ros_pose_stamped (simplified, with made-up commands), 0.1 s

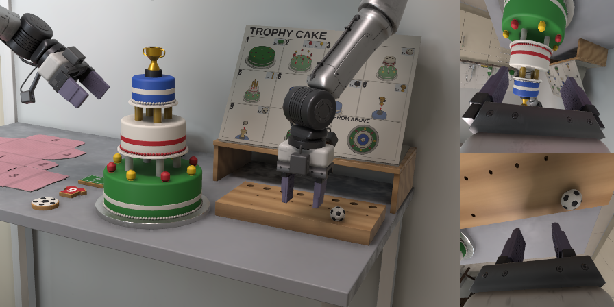R -194 -233 78, 0 0 -100, -65 -76 0, 49. L 95 137 231, -38 -67 -64, 87 -49 0, 94. Base. Camera -1219 235 465, 92 -29 -26, -29 -96 4
right_pose: {position: {x: -0.1941, y: -0.2328, z: 0.0784}, orientation: {x: -0.938, y: 0.347, z: 0.000, w: 0.000}}
right_gripper: {position: 0.0495}
left_pose: {position: {x: 0.0948, y: 0.1374, z: 0.2311}, orientation: {x: 0.782, y: 0.455, z: -0.366, w: 0.216}}
left_gripper: {position: 0.0940}
base: {forward: 0.0000, left: 0.0000, turn_left: 0.000}

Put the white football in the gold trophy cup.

right_pose: {position: {x: -0.2017, y: -0.2756, z: 0.0801}, orientation: {x: -0.938, y: 0.348, z: 0.000, w: 0.000}}
right_gripper: {position: 0.0435}
left_pose: {position: {x: 0.0950, y: 0.1377, z: 0.2311}, orientation: {x: 0.782, y: 0.455, z: -0.366, w: 0.216}}
base: {forward: -0.0001, left: -0.0001, turn_left: 0.000}
